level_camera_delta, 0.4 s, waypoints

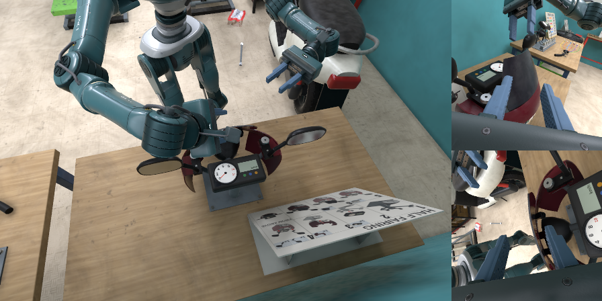R -2 434 305, 44 69 57, 16 56 -81, 50. L 147 451 461, -77 16 -62, -63 0 78, 40. Base. Camera 786, 1 88 48, 100 -1 0

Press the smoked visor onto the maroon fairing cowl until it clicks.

R492480489500500500500 L500500500 B500500500
